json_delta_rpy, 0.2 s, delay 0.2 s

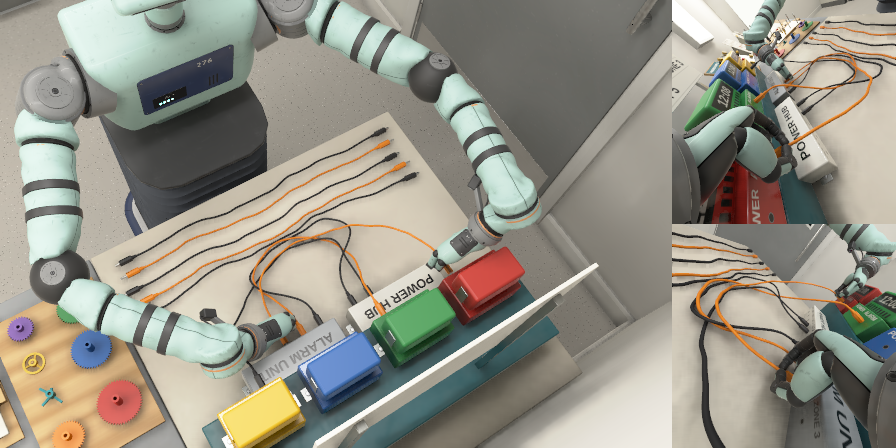R 560 -51 17, -8 14 -99, 5 99 14, 0, tips 15 32 90, 16 44 92, 6 38 53. L 615 262 118, -7 -1 -100, -14 99 0, 0, tips 15 -33 90, 16 -44 92, 6 -38 53. Base. Camera 865 -222 1290, -32 27 -91, 51 86 8

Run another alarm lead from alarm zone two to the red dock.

{"right": {"position": {"x": 5.3, "y": 0.4, "z": 0.2}, "rotation": {"roll": 0.1, "pitch": -1.4, "yaw": -0.3}}, "left": {"position": {"x": 5.2, "y": -0.2, "z": 0.8}, "rotation": {"roll": 0.3, "pitch": -1.5, "yaw": -0.1}, "grip": 0.01}, "base": {"forward": -0.4, "left": 0.0, "turn_left": 0.0}}
